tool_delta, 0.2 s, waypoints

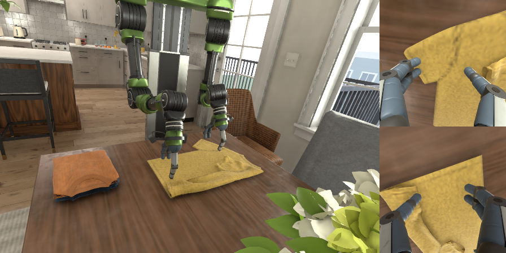R -28 420 602, -8 99 11, -31 -13 94, 85, tips 0 -52 146, 12 50 147, -12 50 147. L 166 419 829, -7 99 12, 52 14 -84, 85, tips 0 52 146, 12 -50 147, -12 -50 147. Base. Camera 465, 5 39 92, 99 -12 0

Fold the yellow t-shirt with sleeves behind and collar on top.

R501506493500500500501t500501500i500500500m500500500 L500494494500500500501t500500500i500500500m500500500
